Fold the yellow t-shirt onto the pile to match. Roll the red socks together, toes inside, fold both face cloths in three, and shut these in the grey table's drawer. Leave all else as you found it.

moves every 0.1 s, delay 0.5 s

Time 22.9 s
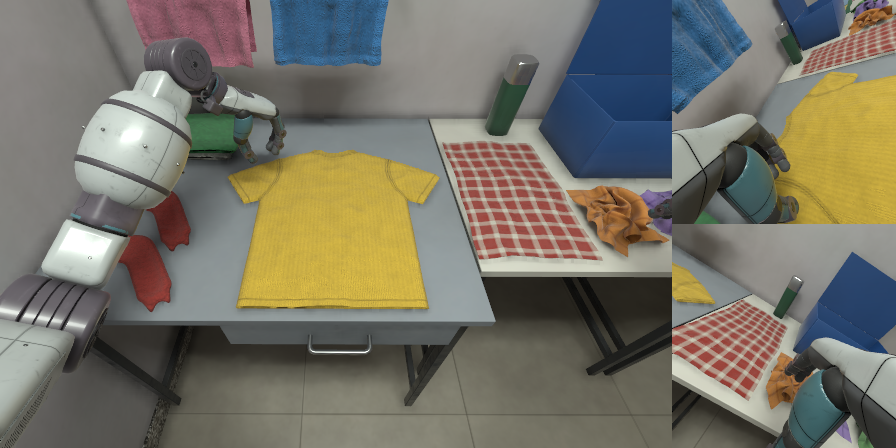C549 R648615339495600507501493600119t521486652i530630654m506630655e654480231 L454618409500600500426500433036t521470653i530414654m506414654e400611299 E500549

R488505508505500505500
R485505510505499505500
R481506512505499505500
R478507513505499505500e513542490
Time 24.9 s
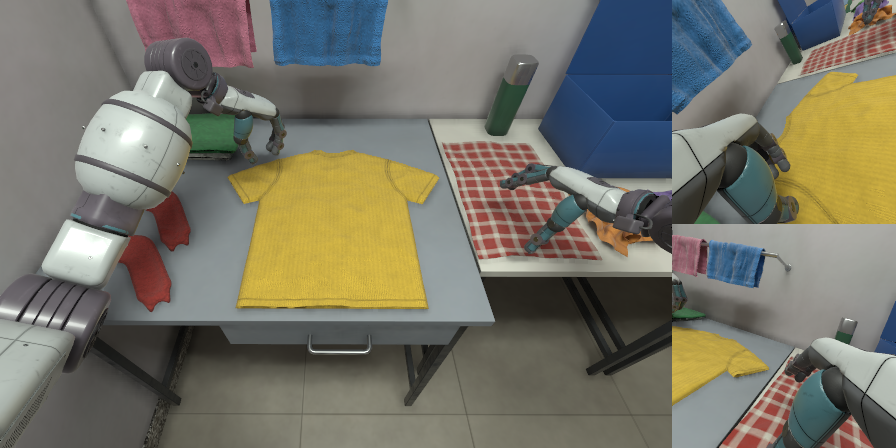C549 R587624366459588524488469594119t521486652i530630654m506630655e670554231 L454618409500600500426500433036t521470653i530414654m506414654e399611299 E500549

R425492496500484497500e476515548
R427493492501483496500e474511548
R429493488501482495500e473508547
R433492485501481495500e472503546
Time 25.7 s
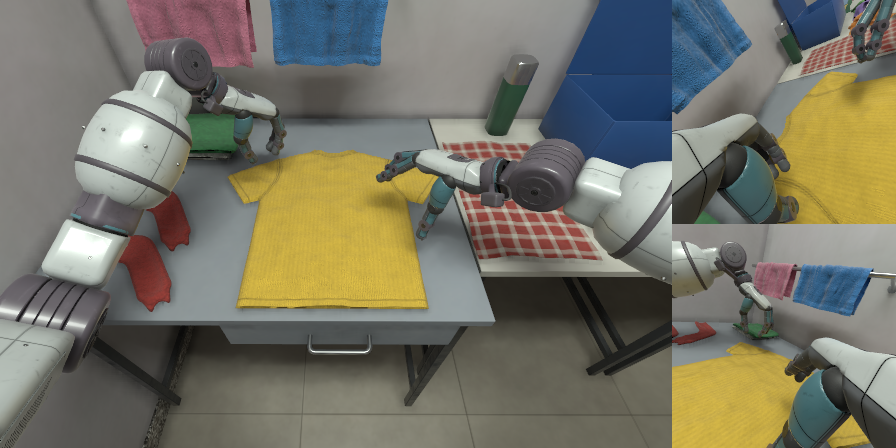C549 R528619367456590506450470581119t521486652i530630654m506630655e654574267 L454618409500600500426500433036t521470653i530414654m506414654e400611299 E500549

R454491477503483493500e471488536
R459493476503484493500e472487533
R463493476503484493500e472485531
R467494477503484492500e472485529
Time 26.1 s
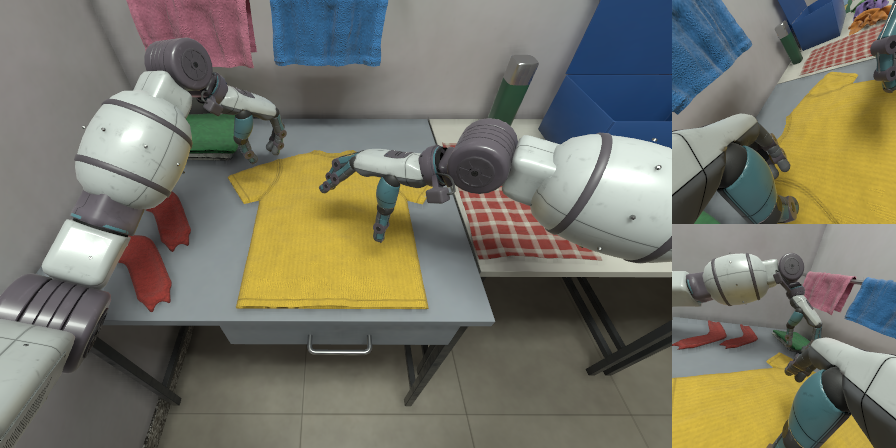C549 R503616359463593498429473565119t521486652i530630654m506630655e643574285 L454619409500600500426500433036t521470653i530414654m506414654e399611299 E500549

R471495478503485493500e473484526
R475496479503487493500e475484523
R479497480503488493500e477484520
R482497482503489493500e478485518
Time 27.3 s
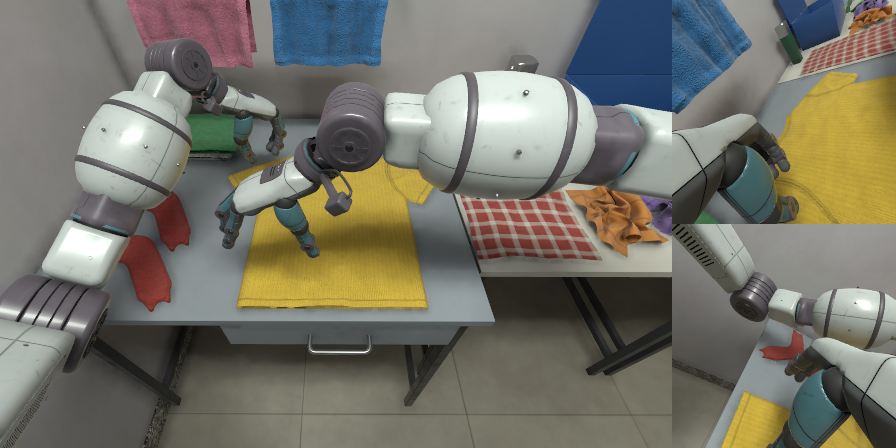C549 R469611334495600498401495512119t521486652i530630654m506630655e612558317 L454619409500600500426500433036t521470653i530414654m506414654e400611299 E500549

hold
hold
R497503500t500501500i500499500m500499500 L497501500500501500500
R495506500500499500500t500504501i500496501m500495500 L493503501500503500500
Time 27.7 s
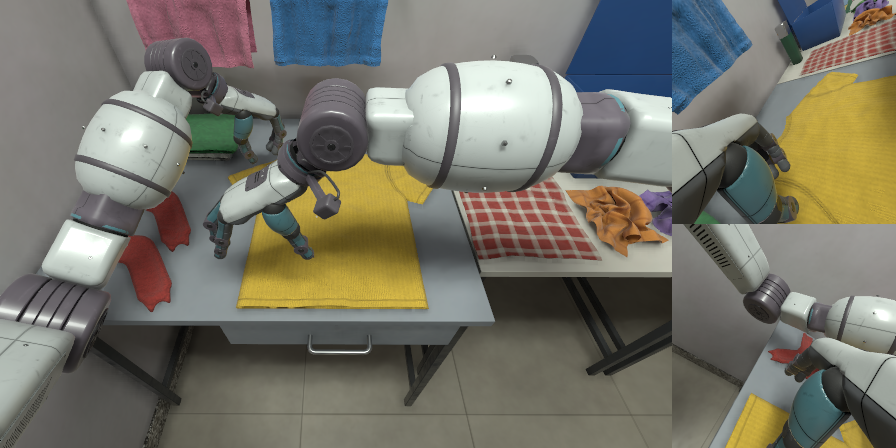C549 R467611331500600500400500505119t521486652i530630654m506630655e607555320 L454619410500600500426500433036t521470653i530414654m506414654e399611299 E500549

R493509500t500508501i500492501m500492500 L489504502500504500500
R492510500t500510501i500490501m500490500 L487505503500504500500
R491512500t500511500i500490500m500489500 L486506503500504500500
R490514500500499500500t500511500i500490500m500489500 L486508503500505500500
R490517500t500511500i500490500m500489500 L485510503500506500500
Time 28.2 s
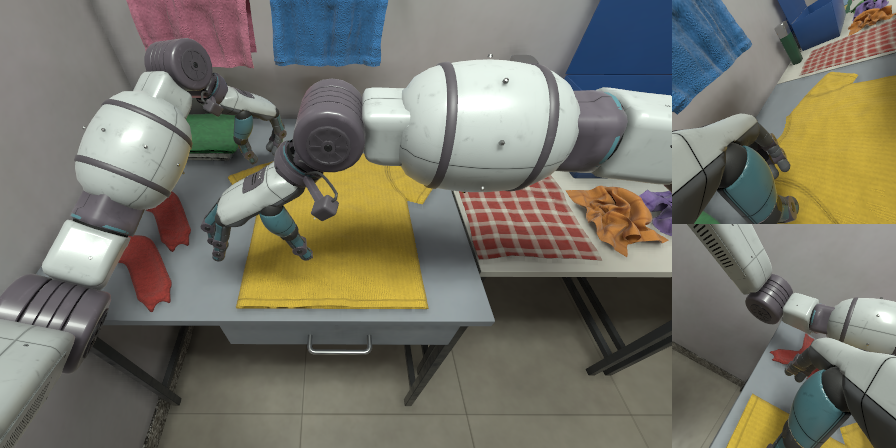C549 R467611331500600500400500504119t521487652i530629654m506630654e606554320 L454619410500600500426500433036t521470653i530414654m506414654e399611299 E500549

R490519500500498500500t500511500i500489500m500489500 L484512503500507500500
R492521500t500511500i500489500m500489500e490509503 L485514503500507500500
R493522500t500511500i500490500m500489500 L486515503500507500500
R495522501500499500500t500510500i500490500m500489500 L489516502500506500500
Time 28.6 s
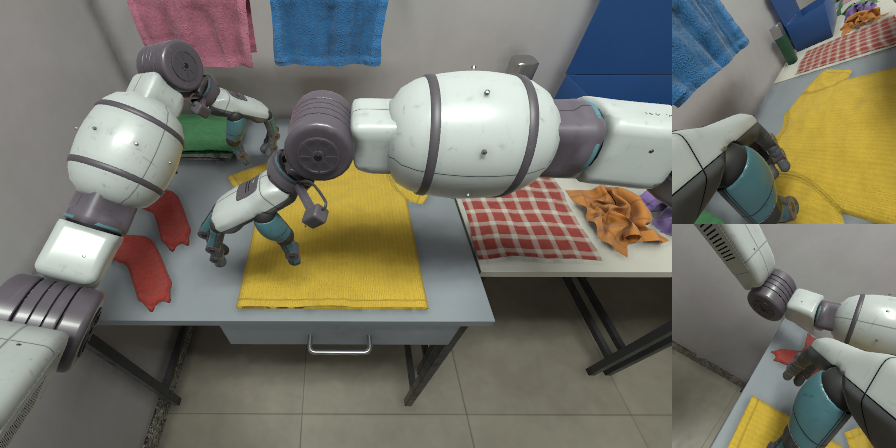C549 R464615331500600500400500503101t522498653i530618655m506619654e603557322 L449621410500600500422500437036t521470653i530414654m506414654e398610299 E500549

R496521500t500510500i500489500m500488500 L491515502500505500500
R497519500t500509500i500489500m500488500 L493516501500503500500
R498518499t500509500i500494500m500495500 L495515501500502500500
R499515500t500502500i500495500m500496500 L496514500
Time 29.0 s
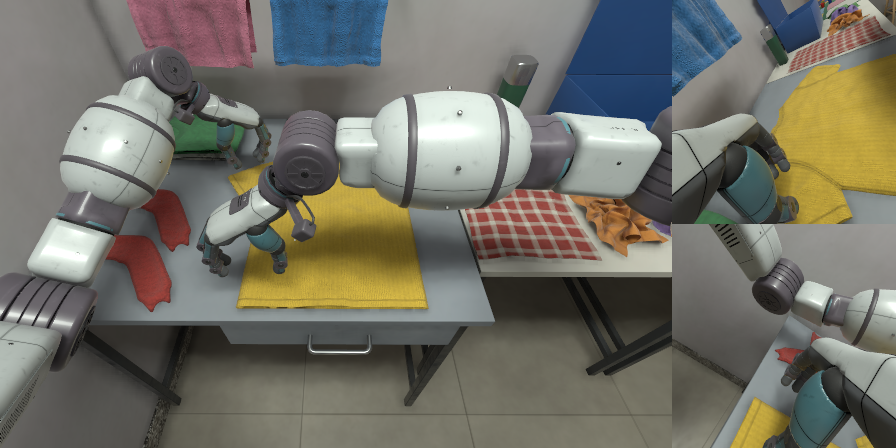C549 R460623330500600500400500500074t522511653i530604655m506605654e599561323 L443625412500600500417500445036t521470653i530414654m506414654e396609299 E500549

R499514499t500502500m500498500 L497512500500501500500
R500511500t500499500m500499500 L498511500
R500509500t500506499i500495499m500498499 L499509500500501500500
R500505501t500501500i500499500m500499500 L500506500
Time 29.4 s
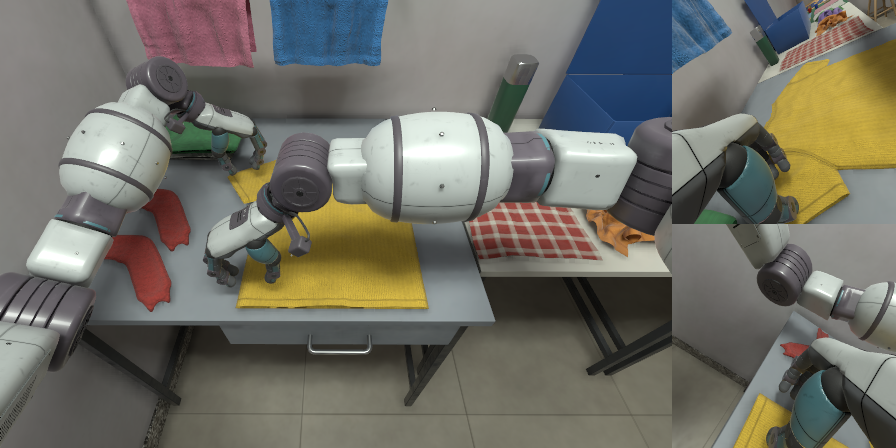C549 R458631331500600499400500500048t522523653i530591655m506591655e596566323 L439631412500600500413500451036t521470653i530414654m506414654e395609298 E500549

Rt500501500i500499500e499498501
R500500500t500506499i500497499m500498500
Rt500501500i500501500m499500500
Ri500502500m500501500
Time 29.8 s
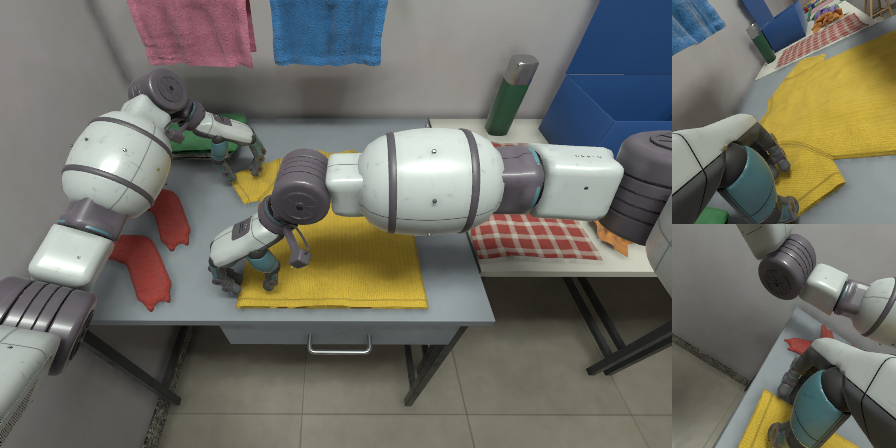C549 R457637330500600499400500500040t522527653i530587655m506587655e596569322 L438636412500600500412500452036t521470653i530414654m506414654e396610298 E500549

hold
R500501500 L500501500
R499506499 L502505501
R498510499 L503510501
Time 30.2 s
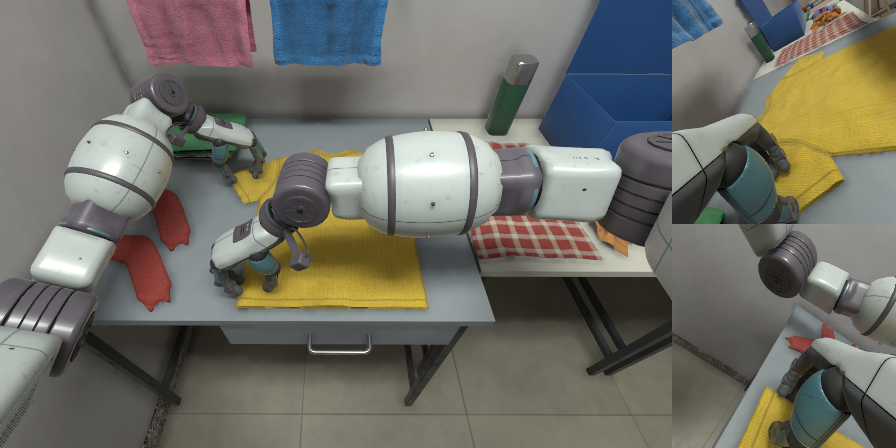C549 R457638331500600500400500500035t522529653i530584655m506586654e596569322 L438638412500600500412500453036t521470653i530414654m506414654e396611297 E500549

R499510499 L503510501
R500506500 L501506501
R500503500 L501505500
R500504500m500499500 Lm500499501
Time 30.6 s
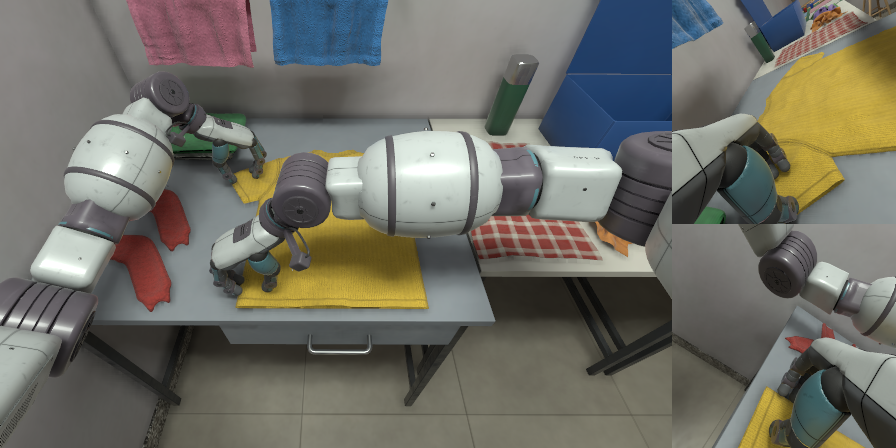C549 R457638331500600500400500500036t521530653i530586655m506587654e596569322 L438638412500600500412500453036t521470653i530414654m506414654e396611297 E500549

L500504501i500499501
R500503500
Lt501499501
hold
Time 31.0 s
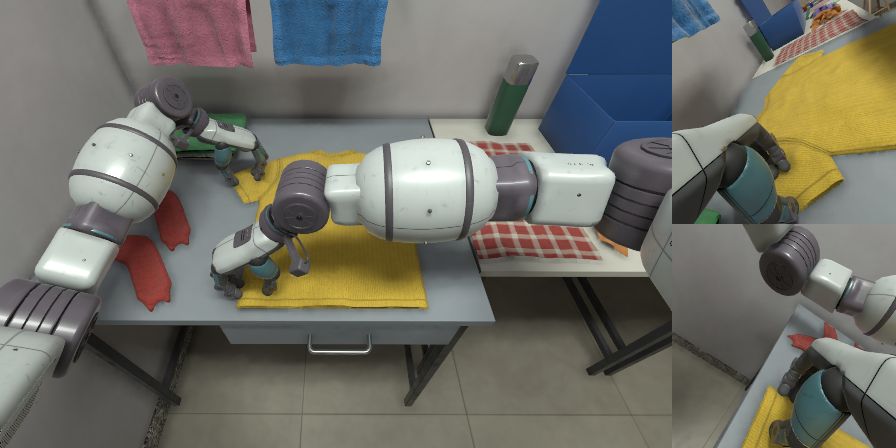C549 R457641330500600500400500500036t521530653i530586654m506587654e595571322 L439640413500600500412500453036t521471653i530414654m506414654e397611298 E500549

Rt500500501
hold
Rm500501501 Lm499498500
R501503501t500503500i500497500m500497500 L501504501t500494499i500504500m500503500
R502503501t500506500i500496500m500495500 L502504501t500493499i500506500m500505500
R503503501t500506500i500496500m500495500 L503504502
R503503500t500506500i500495500m500495500 L503504502t500496500i500506500m500505500
R503503500t500506499i500496500m500495500 L503503502t500497500i500506500m500505500
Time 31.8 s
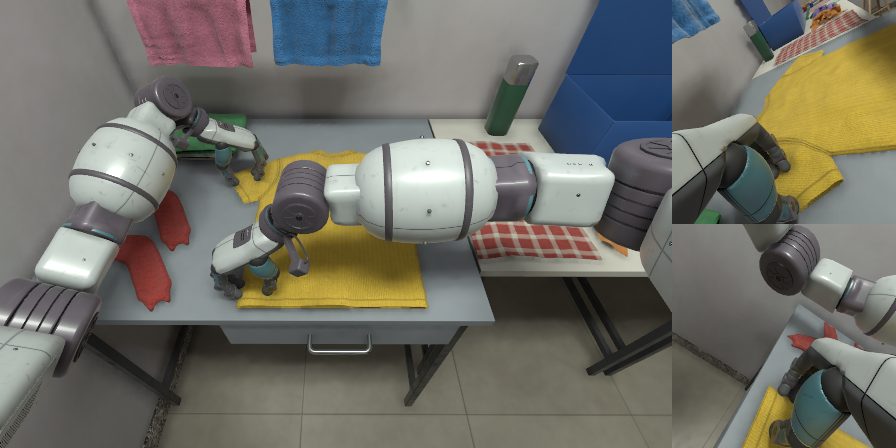C549 R457641331500600500400500500035t521530654i530586654m506586654e595571322 L439640413500600500412500453035t521470654i530414655m506414655e397611298 E500549

R503503500t500506499i500495500m500495500 Lt500497500i500506500m500505500
R503503500t500506500i500495500m500495500 L502504501t500496500i500506500m500505500
R503503500i500495500m500495500 L503504501t500496500i500506500m500505500
R503503500t500504500i500495500m500495500 L503504502t500496500i500506500m500505500
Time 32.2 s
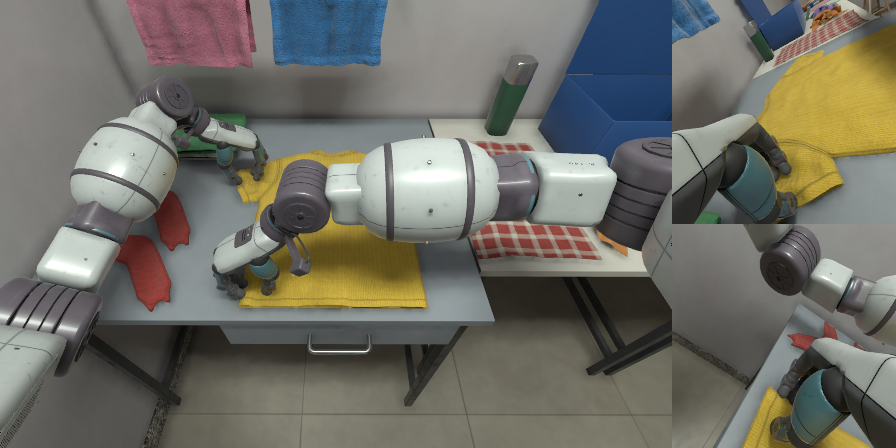C549 R458641331500600500400500500027t521534654i530582654m506581655e595571322 L439640414500600500412501453024t521464653i530420655m506419654e397611298 E500549

R503503500t501505500i500495500m500495500 L503504502t500496500i500506500m500505500
R502503500t500505500i500495500m500495500 Lt500495500i500506500m500505500
Rt500505500i500495500m500495500 Lt500495500i500507500m500505500
Rt500506500i500495500m500494500 Lt500495500i500507499m500505500
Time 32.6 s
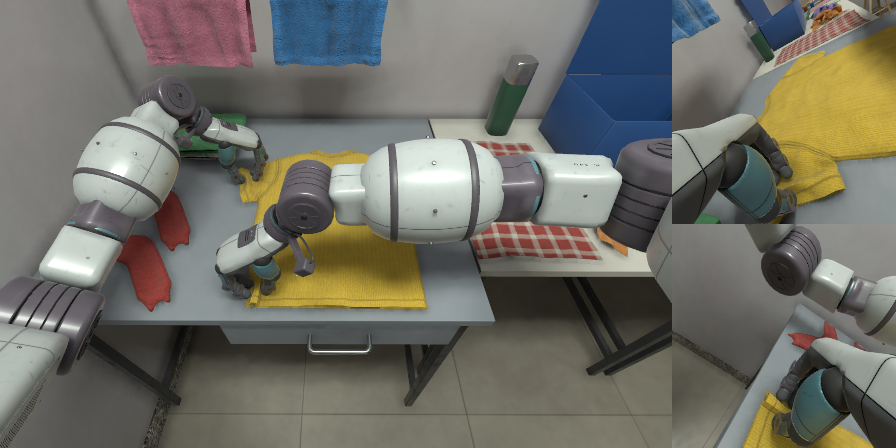C549 R459641330500600500400500500015t521540653i530576655m506575655e597571322 L440640414501600500412501453015t521461653i530427655m506425654e398611298 E500549

R500503500t500506500i500494500m500494500 Lt500495500m500505500
Rt501507499i500494499m500494499 Lt500494500m500505500
R500503500t501502499i500493499m500494499 Lt500497499m500501500
Rt501509497i500495498m500497498 Lt501490497i500509497m500503498
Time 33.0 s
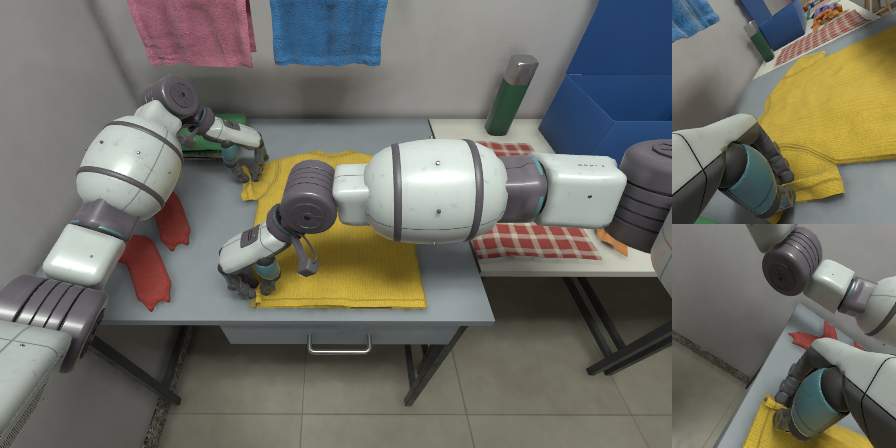C549 R460641331500600500400500500005t521545654i529571655m506570655e598571321 L441640415500600500412501453004t521456653i530433655m506431655e399611299 E500549

Rt501516495i500491496m500496497 Lt502482494i499513495m500506497
Rt502523493i499488495m500495497 Lt502478493i499515494m500507497
Rt502523492i499486494
hold
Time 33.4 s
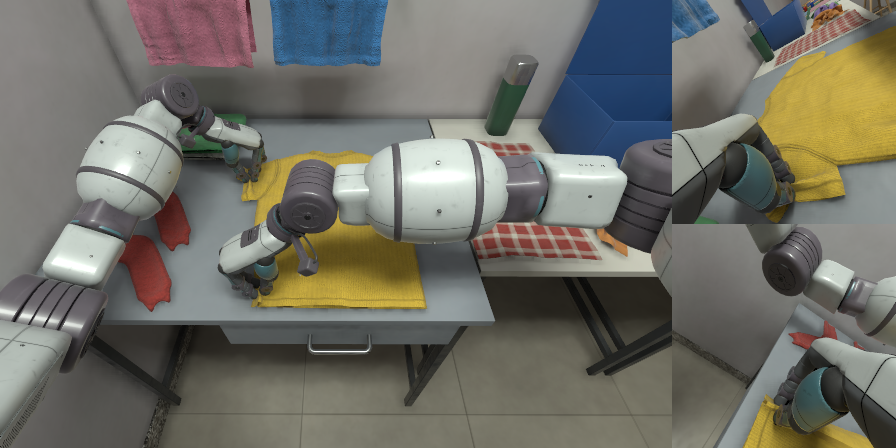C549 R460641331500600500400500500000t521547654i530567656m506564655e598571321 L441640415500600500412500453000t521454654i530436655m506436655e399611299 E500549

Lm501504498
Rm501495497
R500502500 L500503500500501500500
R500500500500500501500 L501499500499502502500
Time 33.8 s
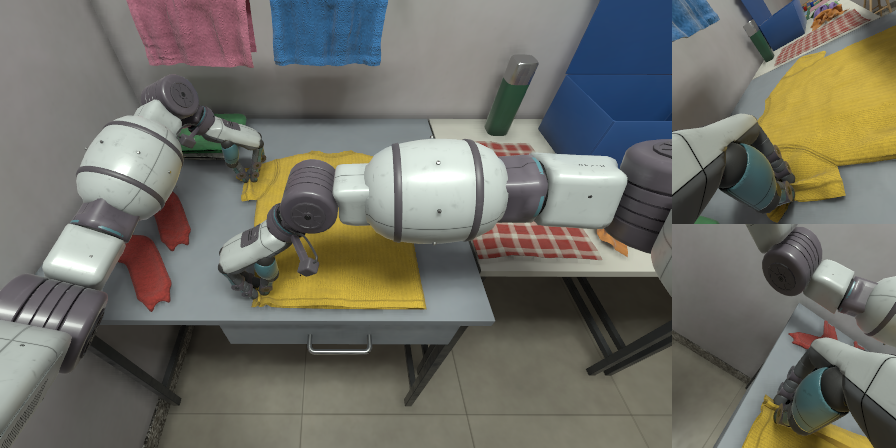C549 R460641331500600500400500500000t521549654i529567656m505563654e598571321 L441640415500600500412500453000t521453654i530436655m505439654e399611299 E500549

R501497500500500502500 L502494501499504503500
R502495500500500503500 L505488501500505504500
R503493500500500503500 L506483500500505504500
R503493499500500503500 L508481500500505504500
R503492500500500503500 L509480500499505503500
R504493500500500504500 L511480501499505503500
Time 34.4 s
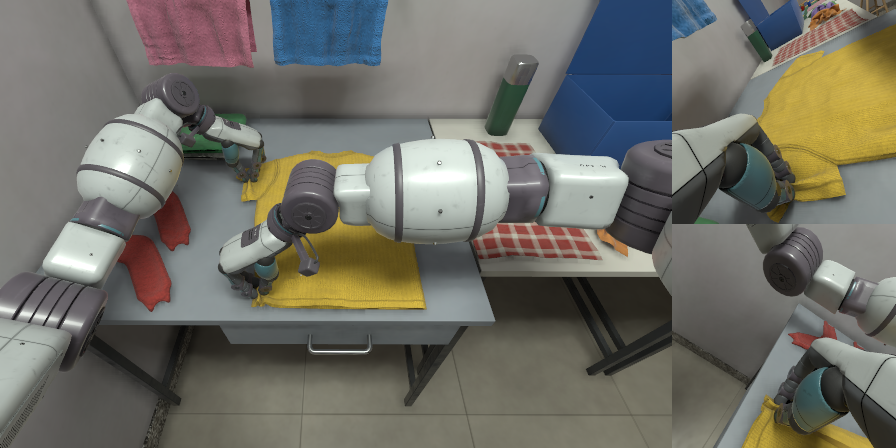C549 R460640330499600500400499500000t521549654i529567655m506563654e598571321 L442640414498600500411498454000t522453654i530436655m506439654e399610299 E500549

R505494500500501504500 L512481500499505504500
R506495500500500503500 L514481500500504504500
R505494500500500503500 L516481500500504504500
R505494500500500503500 L517481500499505504500
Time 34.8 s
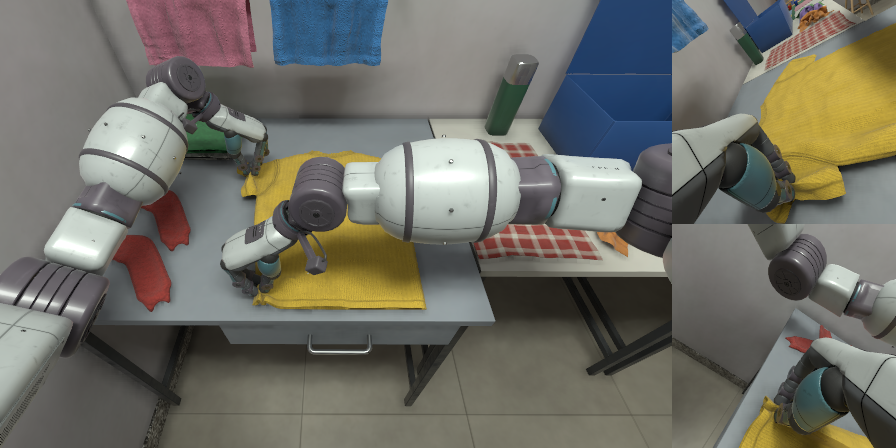C549 R461638330495600500400495500000t521549654i529567655m506563654e601571319 L444633414493600500408494461000t522453654i530436655m506439654e400607303 E500549

R506495500500500503500 L518482500499505504500
R507495500500500503500 L519484500499505503500
R507496500500500503500 L520485500499504503500
R508497499500500503500 L521487500499505504500
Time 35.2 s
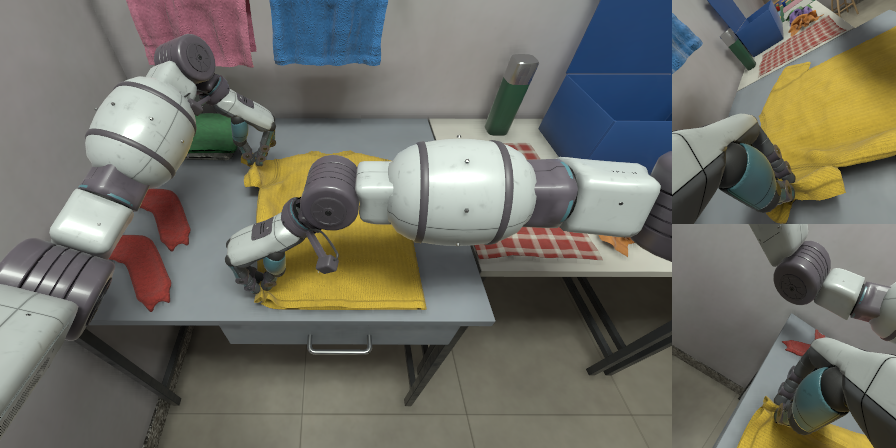C549 R463635330491600500400491500000t521549654i529567655m506563654e605571317 L449625414488599500406489467000t522453654i530436655m506439654e402602307 E500549

R508497499500500503500 L522488500499505504500
R508497500500500503500e512498493 L523490500499505504500
R508497501500500503500 L523492500499504504500
R508498501500500503500 L523494500499504504500
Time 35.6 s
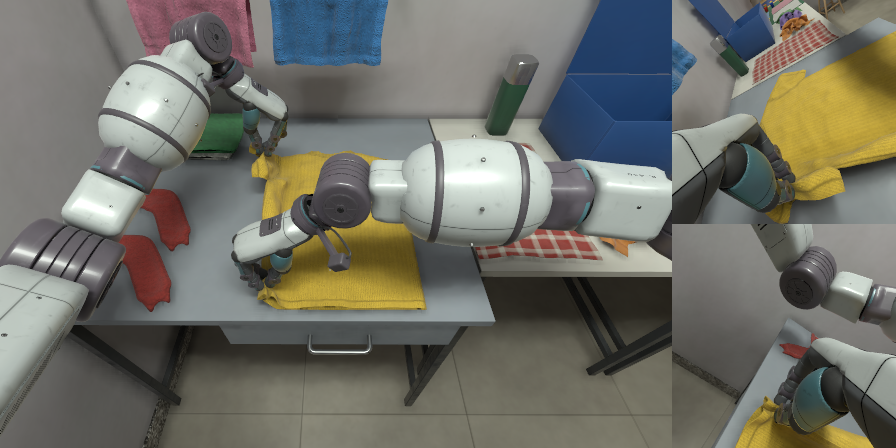C549 R465633330486599500401486500000t521549654i529567655m506563654e609571315 L456618414483599500405484473000t522453654i530436655m506439654e406597312 E500549

R508499499499500503500 L523497500499504503500
R506499500 L515498500499503502500
R502500500500500501500
hold
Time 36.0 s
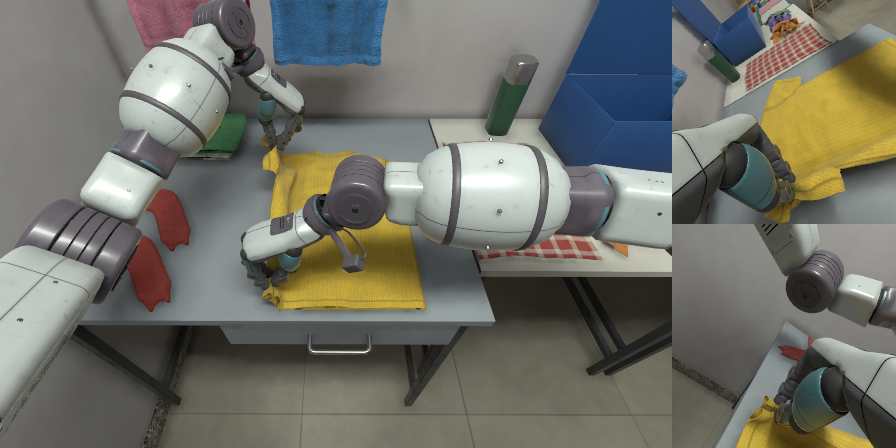C549 R468632330482598500402482500000t521549654i529567655m506563654e614572312 L464614414478597500405478480000t522453654i530436655m506439654e412593316 E500549

hold
hold
hold
hold
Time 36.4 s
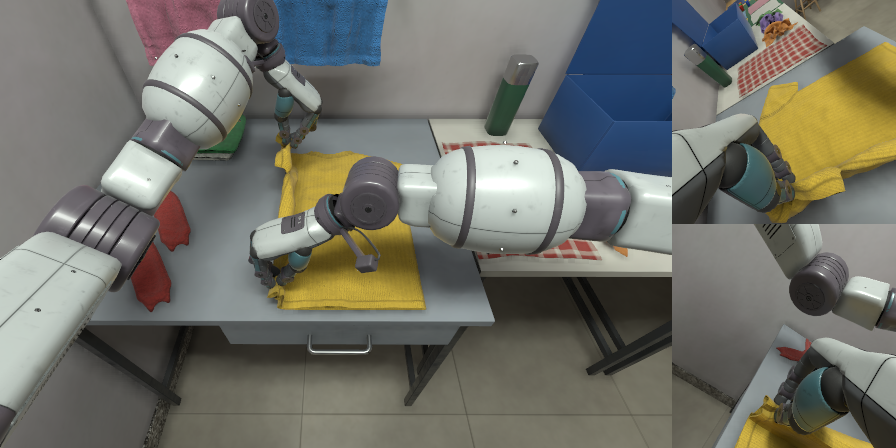C549 R470631330479598500402479500000t521549654i529567655m506563654e617572309 L472613414474596500405474485000t522453654i530436655m506439654e418590320 E500549

hold
R500500500 L501500500
R503500500500500501500 L509500500501501502500
R507500500500500503500 L519501500501502503500
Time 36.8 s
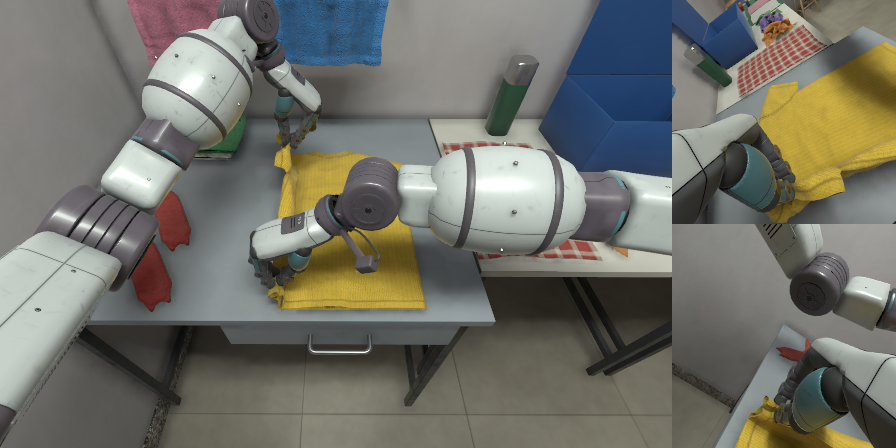C549 R470631330479598500402479500000t521549654i529567655m506563654e618572309 L472613414474597500405474485000t522453654i530436655m506439654e418590320 E500549

R509500499500500504500 L525502499502503504500
R510500500500500503500 L525504499502503504500
R508501500500500503500 L523507499502503505500
R507502500500500503500 L521509499501503505500e509494504
R507504500500500503500 L522511499501503504500e505491505
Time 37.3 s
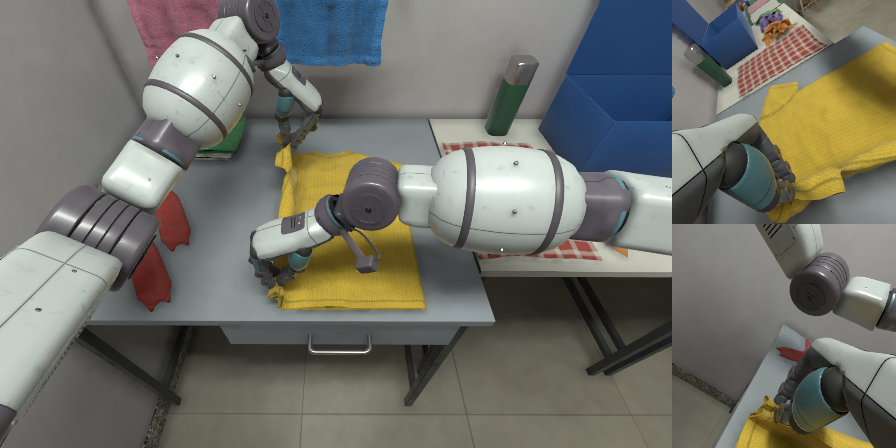C549 R471631330478598500402478500000t521549654i529567655m506563654e618572309 L473613414473596500405474485000t522453654i530436655m506439654e419590320 E500549

R508503500500500503500 L520512500502502504500e506493504
R508504500500500503500 L520513500502502504500e511499502
R507504500500500503500 L519515499502503504500
R506505500500500503500 L518517499501503504500
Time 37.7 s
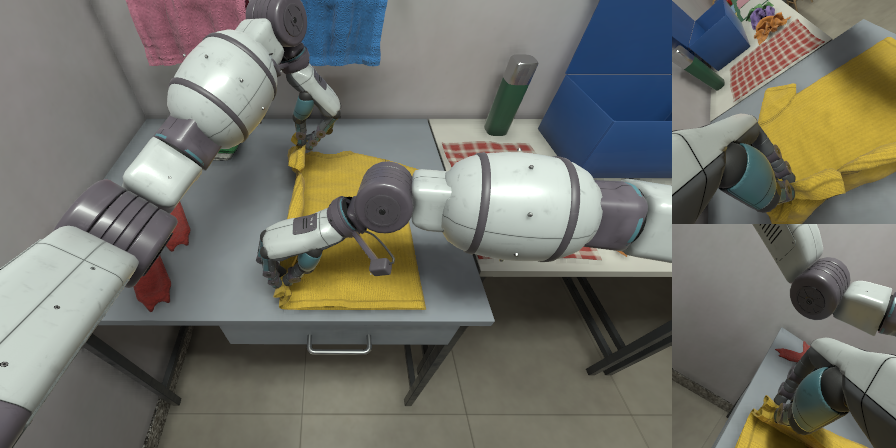C549 R474631330474597500403474500000t521549654i529568655m506563654e622574305 L482614414468595504406468488000t522453654i530436655m506439654e425589321 E500549

R505504500500500503500 L516518499501503504500
R505505500500500503500 L514518500502502504500
R505506500500500503500 L513519499502502504500
R505507500500500504500 L512518499502502505500
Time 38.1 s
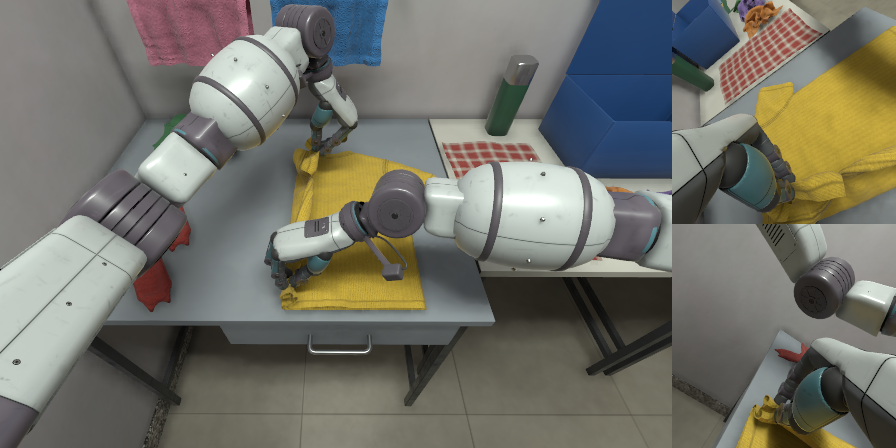C549 R477632330470595500405470500000t521549654i529568655m506563654e626576302 L490619414462592507408462490000t522453654i530436655m506439654e428587323 E500549

R504506499500500504500 L510518499501502505500
R503507499500500503500e504505494 L509518499501502504500
R502507500500500503500 L507517500501502504500
R502507501500500503500 L504515500501502504500
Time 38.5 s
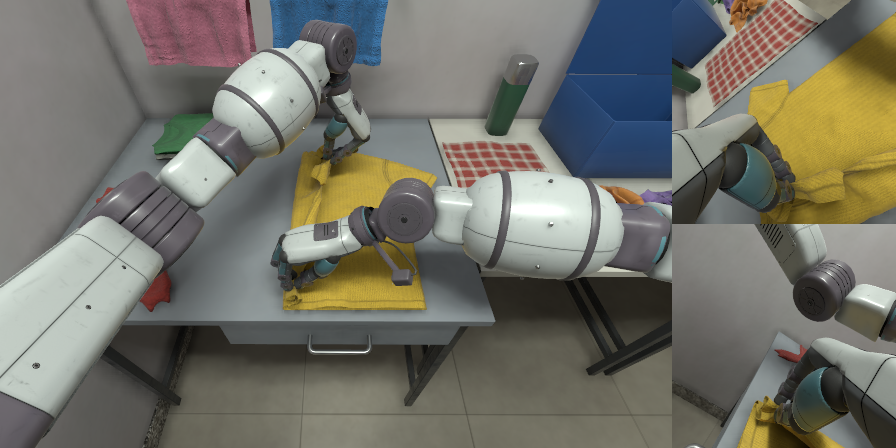C549 R479634330466594500406466500000t521549654i529568655m506563654e628578298 L496626414457590510410457493000t522453654i530436655m506439654e434588323 E500549

R502507500500500503500 L502512500501502504500
L502507499501502503500
L501503499
hold
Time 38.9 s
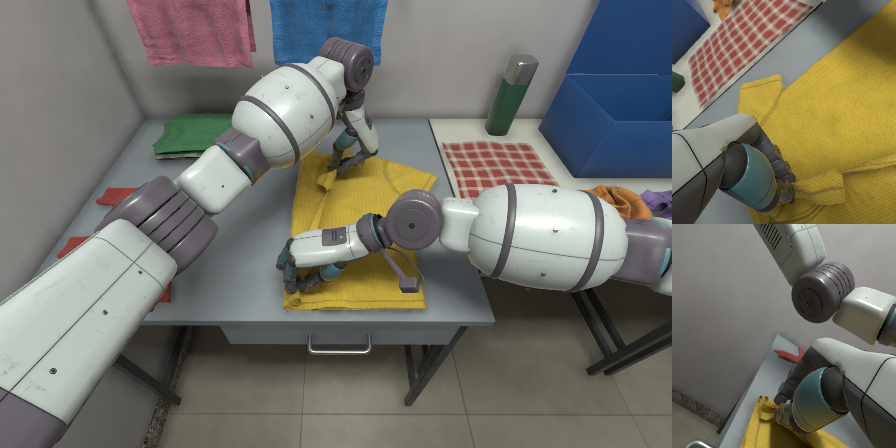C549 R480637330461592500408461500000t521549654i529568655m506563654e630581295 L500633414451587512413452495000t522453654i530436655m506439654e438590323 E500549

hold
hold
hold
R501500500t502521493 L501499500
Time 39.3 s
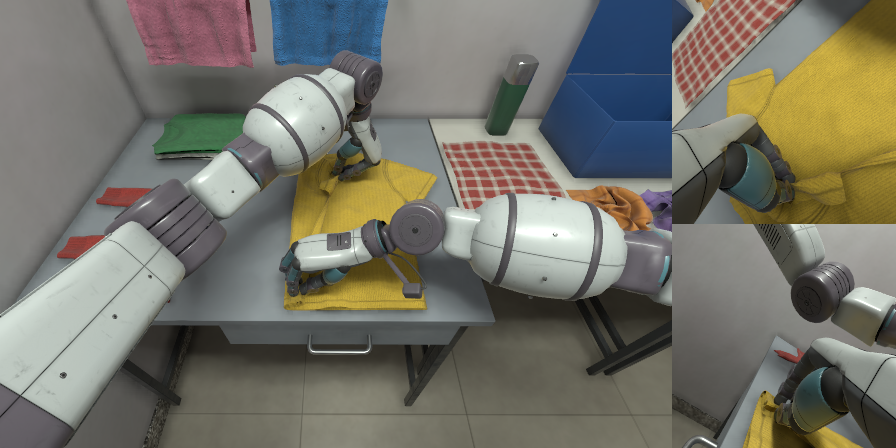C549 R481639330458591500409458500000t521549654i529568655m506563654e631584293 L502638414447584514415447496000t522453654i530436655m506439654e441590323 E500549

R502499500t502511496i500493497m500502499 L502498500t501489495i499506497m500497499
R503498500t501494499i500508500m500514501 L503498500t500505499i499490501m500485501
R503497500t500482499i500516499m500518500 L504498500t500517500i499481501m500482501
R504498500t500479500i500519499m501516500 L505498500t501520500i500479500m500479501
R506498500m500513500 L506498501t500515500i500483499m500487500
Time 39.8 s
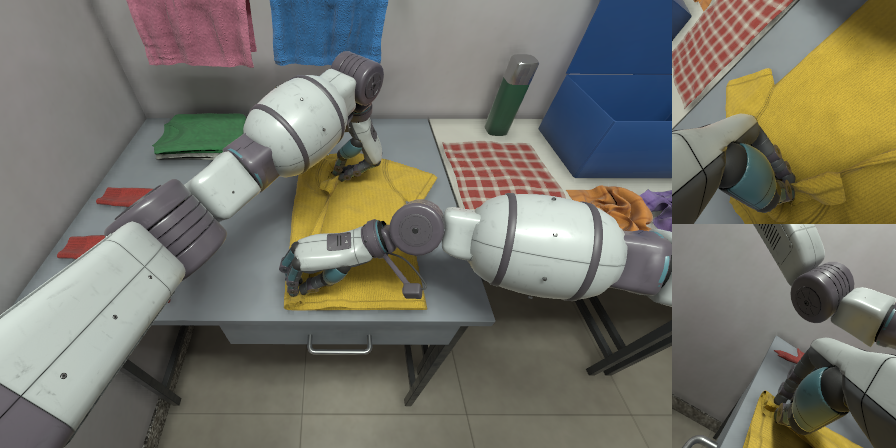C549 R481639330458591500409458500000t521549654i529568655m506563654e631584293 L502638414447583515415447497000t522453654i530436655m506439654e441591323 E500549

R508499500t500493500i500505500 L507499500t500506500i500493499
R510500500 L509500500t500501500i500498499
R511501500m500501500 L511501500
R512502500 L513502500
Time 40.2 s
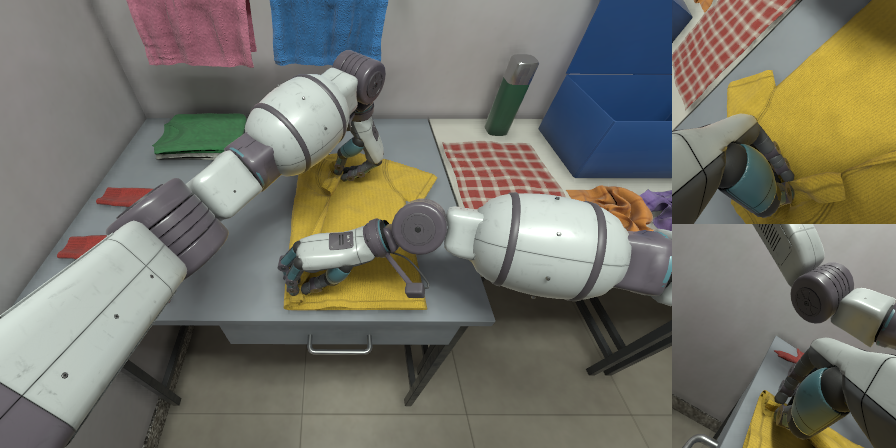C549 R482638330458591500409458500009t522545653i529574655m505574654e632584292 L503638414447584515415447497009t521456653i530428656m506426654e442590323 E500549

R513502500 L514502500
R515502500e509497491 L514502500
R515502500e510496490 L515501500
R515501500t500498501 L516501499
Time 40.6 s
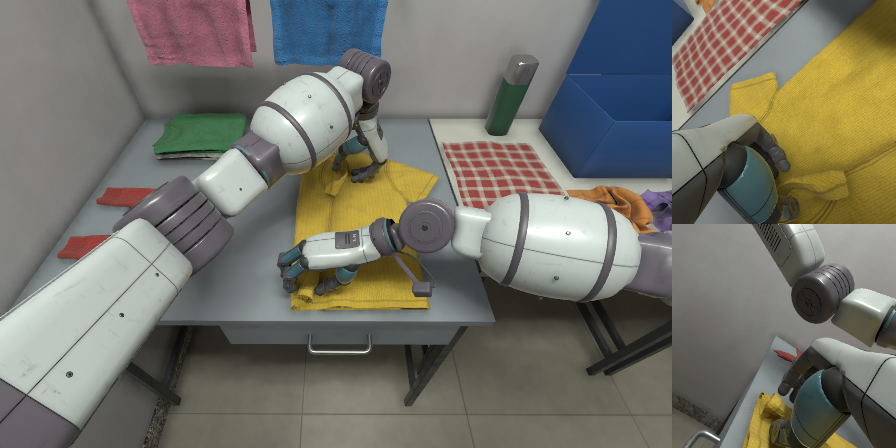C549 R485638330458591500409458500036t521530653i530586654m506586654e634583290 L505637414447584515415447497037t522471653i530414655m506414654e444589323 E500549

R515500500 L515500500i500497501
R516499500t500497501 L515499500
R515496500 L515495500
R515492500 L515491500e508487505
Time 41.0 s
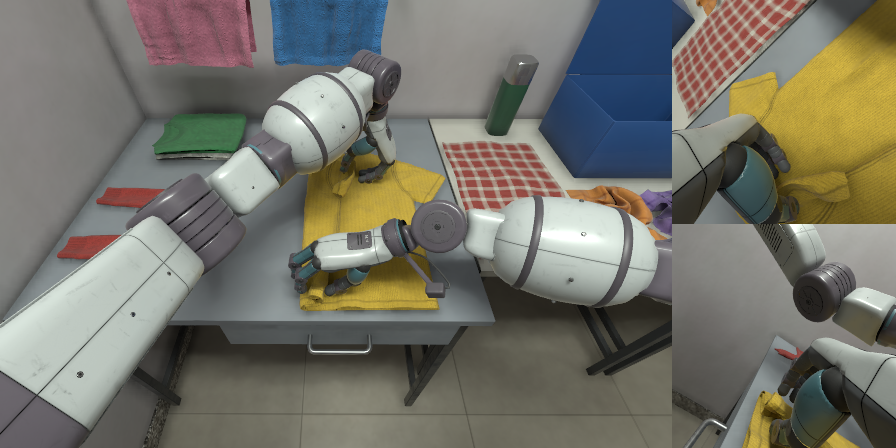C549 R490638330458591500409458500035t521531653i530586655m506587654e637583287 L511638414447583515415447497036t522471653i530415654m506414654e449588324 E500549

R514486500 L514486501e504480508
R512482499t500501500 L513481501i500501500e502476509
R510480500 L510480500e501477508
R508480500 L508480500e499478507
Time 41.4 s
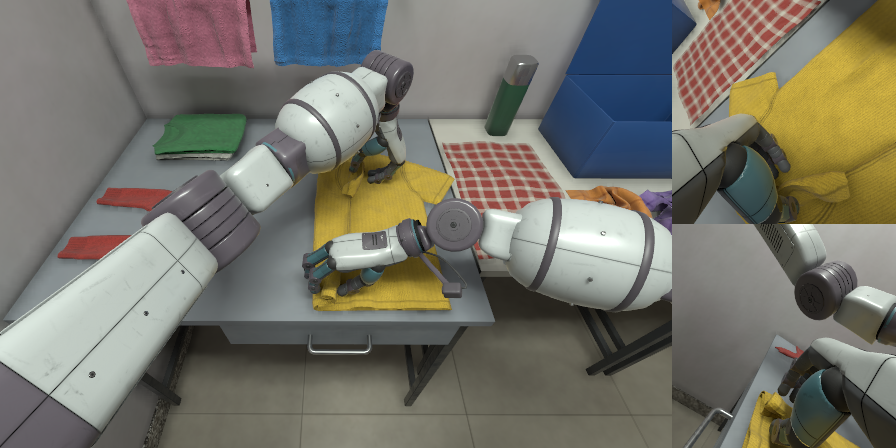C549 R496638330458591500409458500035t521531653i530586655m506587654e641582283 L517638414447584515415447497036t522471653i530414654m506414654e454587324 E500549

R505487500 L504487500
hold
hold
R499500501
